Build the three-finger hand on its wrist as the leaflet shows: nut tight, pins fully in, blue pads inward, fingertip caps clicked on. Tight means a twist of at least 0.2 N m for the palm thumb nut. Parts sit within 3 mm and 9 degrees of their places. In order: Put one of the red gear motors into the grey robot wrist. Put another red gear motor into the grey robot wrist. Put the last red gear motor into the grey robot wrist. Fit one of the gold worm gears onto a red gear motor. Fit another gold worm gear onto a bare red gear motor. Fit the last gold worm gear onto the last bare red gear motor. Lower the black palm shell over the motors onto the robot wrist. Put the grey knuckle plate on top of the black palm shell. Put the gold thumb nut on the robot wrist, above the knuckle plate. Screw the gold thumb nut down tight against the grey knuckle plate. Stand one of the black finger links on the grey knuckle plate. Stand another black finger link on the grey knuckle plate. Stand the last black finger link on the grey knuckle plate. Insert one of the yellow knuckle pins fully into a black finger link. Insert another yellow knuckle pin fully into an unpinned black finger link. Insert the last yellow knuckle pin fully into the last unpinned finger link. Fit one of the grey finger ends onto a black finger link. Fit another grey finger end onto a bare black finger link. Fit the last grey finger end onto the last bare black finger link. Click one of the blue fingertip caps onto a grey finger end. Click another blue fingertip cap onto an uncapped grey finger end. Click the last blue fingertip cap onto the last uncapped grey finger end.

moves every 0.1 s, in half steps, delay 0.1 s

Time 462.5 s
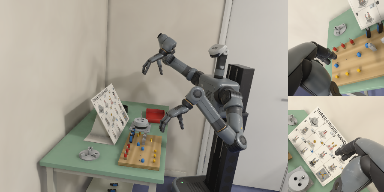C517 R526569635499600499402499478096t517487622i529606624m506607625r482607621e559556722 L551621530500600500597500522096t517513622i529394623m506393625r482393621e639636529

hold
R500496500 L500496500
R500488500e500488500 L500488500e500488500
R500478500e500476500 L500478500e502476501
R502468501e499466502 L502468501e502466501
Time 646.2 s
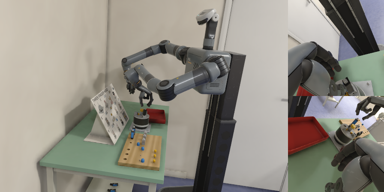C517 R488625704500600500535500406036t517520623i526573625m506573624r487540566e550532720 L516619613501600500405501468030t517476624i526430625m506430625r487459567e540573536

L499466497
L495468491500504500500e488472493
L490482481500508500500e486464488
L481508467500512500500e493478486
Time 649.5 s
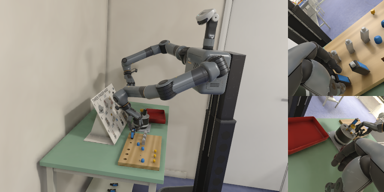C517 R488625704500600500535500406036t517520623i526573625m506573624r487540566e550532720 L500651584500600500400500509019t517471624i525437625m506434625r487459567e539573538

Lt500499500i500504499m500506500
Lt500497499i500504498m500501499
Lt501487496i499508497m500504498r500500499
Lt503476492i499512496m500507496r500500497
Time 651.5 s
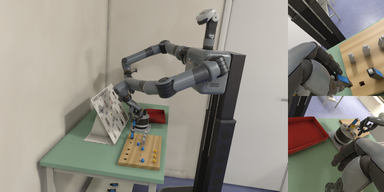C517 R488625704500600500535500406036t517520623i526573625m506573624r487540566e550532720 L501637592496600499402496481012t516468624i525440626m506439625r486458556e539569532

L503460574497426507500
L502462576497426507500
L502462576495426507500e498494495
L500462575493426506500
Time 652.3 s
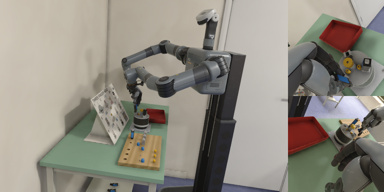C517 R488625704500600500535500406036t517520623i526573625m506573624r487540566e550533720 L500621623496598483469483407012t516468624i525440626m506439625r486458556e537568534

L501506530499470504500
L500514515499486502500
L500514506
L500510500
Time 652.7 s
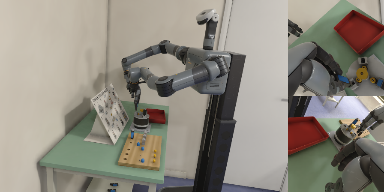C517 R488625704500600500535500406036t517520623i526573625m506573624r487540566e550533720 L501623629499598481487481403012t516468624i525440626m506439625r486458556e537569536

hold
hold
hold
L500502500501498498500
L500504500501496498500
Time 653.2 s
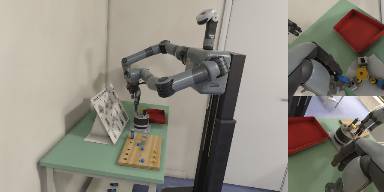C517 R488625704500600500535500406036t517520623i526573625m506573624r487540566e550533720 L500623629498598481487481403012t516468624i525440626m506439625r486458556e538569536

L499506502501496496500
L499506502501498496500
L501504503
L501504503
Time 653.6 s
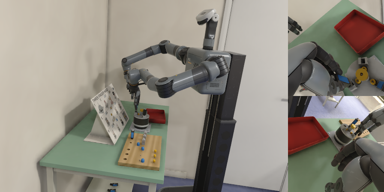C517 R488625704500600500535500406036t517520623i526573625m506573624r487540566e550533720 L500625629501598482489482402012t516468624i525440626m506439625r486458556e538570537

L501504503
L501504503503500499500
L498500495511498494500
L493498486520498487500
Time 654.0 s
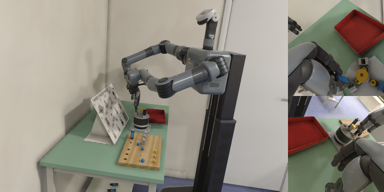C517 R488625704500600500535500406036t517520623i526573625m506573624r487540566e550533720 L501626630502599484489484402012t516468624i525440626m506439625r486458556e539571536

L490500481526498483500
L490504483525498482500
L492504488515500489500
L495502496
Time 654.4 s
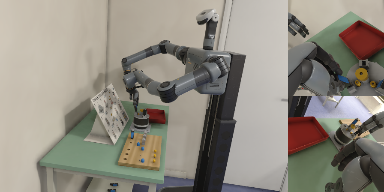C517 R488624704500600500535500406036t517520623i526573625m506573624r487540566e550533720 L499626627514599501490502401012t516468624i525440626m506439625r486458556e542575532

L500502500500500504500t504477492i499516494m500510495r500499500
L506502500500500511500t504481494i499513495m500508496
L512502498500500515500
L512502498503500514500
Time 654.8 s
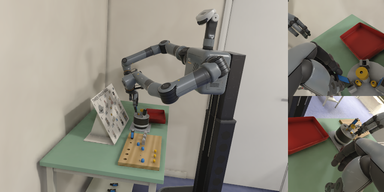C517 R488625704500600500535500406036t517520623i526573625m506573624r487540566e550533720 L499626626509600502489503401012t517468624i525440626m506439624r486457556e543576530

L507502499
L503502499501500503500
hold
hold
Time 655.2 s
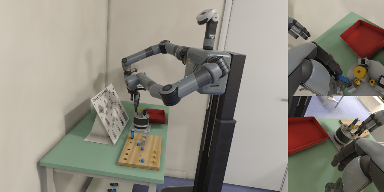C517 R488625704500600500535500406036t517520623i526573625m506573624r487540566e550533720 L500627626504600503489503401012t517468624i525440625m506440624r486457556e544577528

L500498500
hold
hold
hold
L500506500
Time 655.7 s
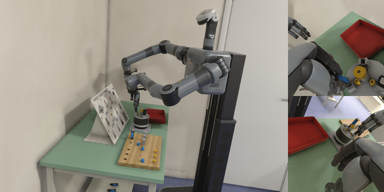C517 R488625704500600500535500406036t517520623i526573625m506573624r487540566e550533720 L500627626504600503489503401012t517468624i525440625m506440624r486457556e544577528

L500510500
L502512501
L502510501
L500508500t502480493m500507497
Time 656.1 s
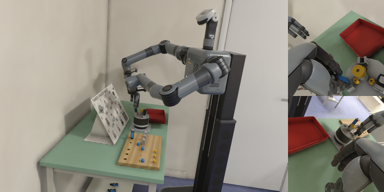C517 R488625704500600500535500406036t517520623i526573625m506573624r487540566e550533720 L500629626504600503489503401012t517468624i525440625m506440624r486457556e544578529

hold
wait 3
L500502500
hold
hold
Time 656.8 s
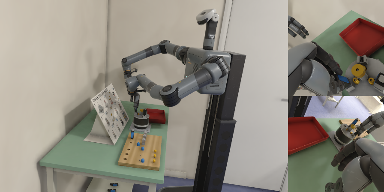C517 R488625704500600500535500406036t517520623i526573625m506573624r487540566e550533720 L500630626504600503489503401012t517468624i525440625m506439624r486457556e544578529

Lt502478493i499514495m500508497
Lt502476491i499516494m500509496
Lt503473490i499517494m500510496
Lm500511495
Lt503480493i499512495m500508496
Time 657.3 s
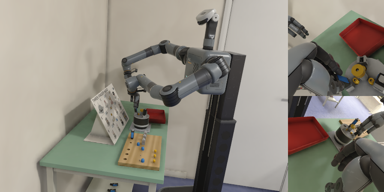C517 R488625704500600500535500406036t517520623i526573625m506573624r487540566e550533720 L500629626504600503489503401011t515468624i524442625m506439624r486457556e544578529

Lt501493498i500503499m500503499
L497500501t501501500i500495501m500500499
Lt501502500i500495501m500499500
L497498501t502503500i501494501m500499500
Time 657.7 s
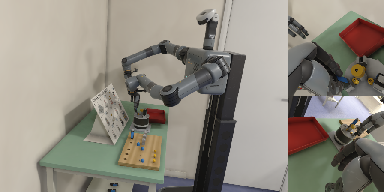C517 R488624704500600500535500406036t517520623i526573625m506573624r487540566e550533720 L500629626504600503489503401013t515469624i524443624m506437625r486457556e544578529

L498492499t501503500i501494501m500499500
L498482499t501505500i501491500m500495500r500501502
L500468500t500505500i501492500m500494500r500502505
L502458501t501503500i501495500m500497500r500503506e490478494
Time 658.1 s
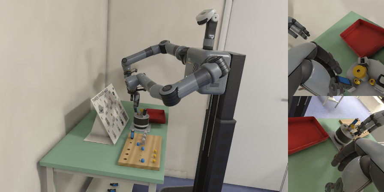C517 R487625704500600500535500406036t517520623i526573625m506573624r487540566e550533720 L500626626504600503489504401025t516474624i525433625m506433625r487458558e544577528

L502464501r500502507
L501476498r500501505
L501488498r500500504
Lt500499500
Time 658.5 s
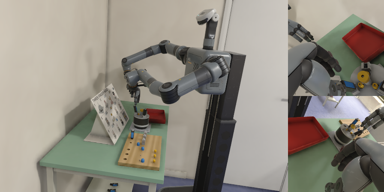C517 R488625704500600500535500406036t517520623i526573625m506573624r487540566e550532720 L500620626504600503489503401027t517475624i525431625m506432625r487460566e542574527

hold
hold
L500494500t500502500i500498499m500497500
L500488500500498500500
L499486491500492500500i500498500m500498500
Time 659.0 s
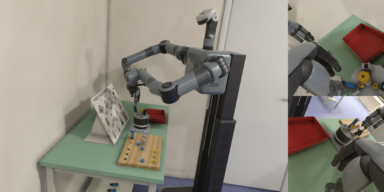C517 R488625704500600500535500406036t517520623i526573625m506573624r487540566e550532720 L500619626504600503490504401029t517476624i526430624m506430625r487460567e542573527

L500488478500484500500t500501500
L499498461499468502500
L499512444497454501500
L499528428497442501500
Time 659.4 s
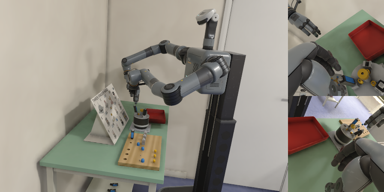C517 R488625704500600500535500406036t517520623i526573625m506573624r487540566e550532720 L500618618503600503512502401031t517476624i526429625m506429625r487460567e547575518

L500538420497434501500
L499544416497430501500
L499546418497428501500
L497544417497428501500
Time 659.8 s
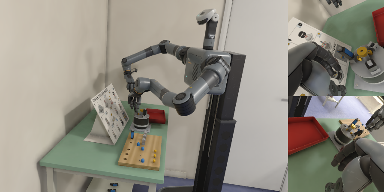C517 R488625704500600500535500406036t517520623i526573625m506573624r487540566e550533720 L499627600501600502559501419031t517477624i526429625m506429625r487460567e563583505

L497544417497428501500
L497546415496428500500
L497544417496430500500
L497540426496438500500
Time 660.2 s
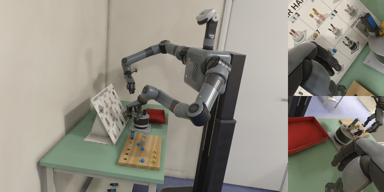C517 R488625704500600500535500406036t517520623i526573625m506573624r487540566e550532720 L499637582500600501592500460031t517477624i526429625m506429625r487460567e579592502

L499534439497448501500
L498524456498462499500
L499516471498476499500
L499508487498488499500
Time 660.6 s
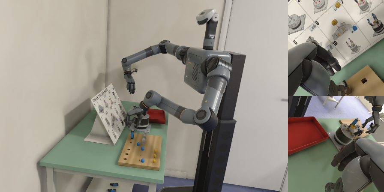C517 R488625704500600500535500406036t517520623i526573625m506573624r487540566e550532720 L498642572500600500599500489031t517477624i526429625m506429625r487460567e586596503

hold
hold
hold
L500510500
L500520500
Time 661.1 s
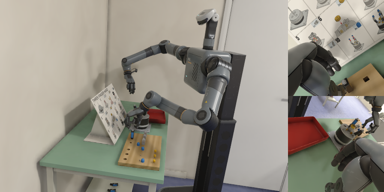C517 R488625704500600500535500406036t517520623i526573625m506573624r487540566e550532720 L498642572500600499600500491031t517477624i526429625m506429625r487460567e586597504

L502534501
L502540501
L500534500
L500522500
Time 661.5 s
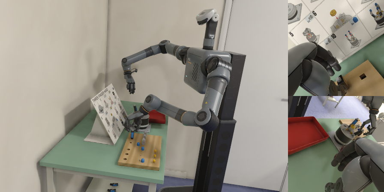C517 R488625704500600500535500406036t517520623i526573625m506573624r487540566e550532720 L499650572500600499600500490031t517477624i526429625m506429625r487460567e587598505

L500512500
hold
hold
hold
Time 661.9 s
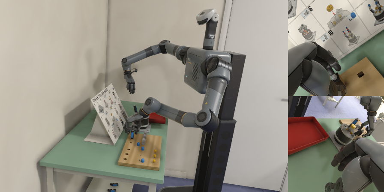C517 R488625704500600500535500406036t517520623i526573625m506573624r487540566e550532720 L498652572500600499600500490031t517477624i526429625m506429625r487460567e588599506

Lt500495500i499506500m500505500
hold
Lt500495500i499506500m500505500
Lt500496500i499507500m500505500
Lt500496500i499506500m500505500
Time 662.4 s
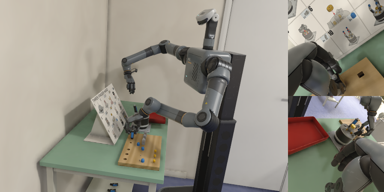C517 R488625704500600500535500406036t517520623i526573625m506573624r487540566e550532720 L498652572500600499600500490018t517471624i525437625m506436625r487460567e588599506

Lt500496500i499507500m500505500
Lt500501500i500502499m500505500
Lt500494499i500505499m500502499
Lt502483495i499508497m500505497r500500498
